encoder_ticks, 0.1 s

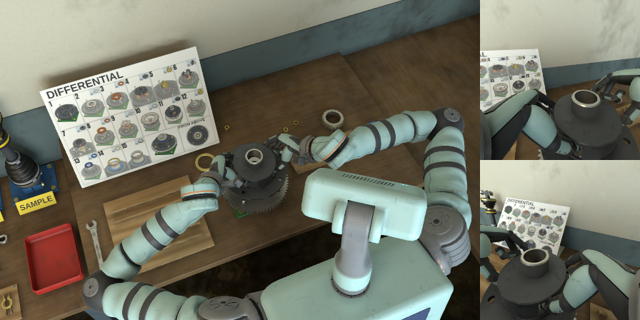R joints 81 59 -57 135 70 -81 135, 470 -18 164, 4 60 -80, 100 -3 2, 36, tips 12 8 104, 13 75 105, 6 38 53. L joints 56 58 -32 135 73 -78 116, 473 62 162, 1 -69 -72, -100 1 -2, 37, tips 12 -5 104, 12 -71 105, 6 -37 53. Torso joints 166. Base. Camera -86 269 1180, 49 -18 -85, -37 -93 -1
2973,2722,1398,3578,2843,1123,3586,36,12,8,104,13,75,105,6,38,53,2689,2711,1681,3588,2875,1158,3367,37,12,-5,104,12,-71,105,6,-37,53,166,0,0,2048

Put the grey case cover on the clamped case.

2966,2722,1398,3581,2836,1129,3579,21,13,38,98,15,46,102,6,38,53,2676,2716,1685,3590,2872,1169,3352,22,13,-35,99,15,-42,100,6,-37,53,166,0,0,2048
